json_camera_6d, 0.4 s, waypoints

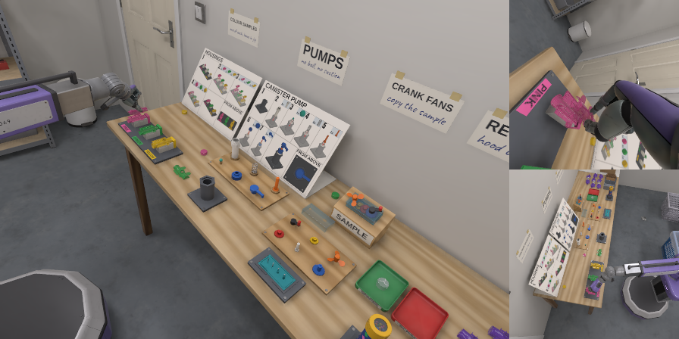R -503 -269 1294, 39 47 80, -52 -60 61, 0, tips 16 35 122, 16 63 122, 6 32 73, -8 29 66, -17 31 59. Base. Camera 745, 10 -77 -63
{"arm": {"position": [-0.503, -0.269, 1.294], "rotation": [-0.764, 0.645, -0.009, -0.517, -0.604, 0.606], "gripper": 0.000, "thumb": [0.016, 0.035, 0.122], "index": [0.016, 0.063, 0.122], "middle": [0.006, 0.032, 0.073], "ring": [-0.008, 0.029, 0.066], "little": [-0.017, 0.031, 0.059]}, "base": [0.000, 0.000, 0.000]}

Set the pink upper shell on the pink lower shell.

{"arm": {"position": [-0.513, -0.249, 1.300], "rotation": [-0.760, 0.650, -0.017, -0.531, -0.605, 0.593], "gripper": 0.000, "thumb": [0.017, 0.043, 0.120], "index": [0.017, 0.058, 0.121], "middle": [0.006, 0.032, 0.073], "ring": [-0.008, 0.030, 0.065], "little": [-0.016, 0.031, 0.060]}, "base": [0.000, 0.000, 0.000]}
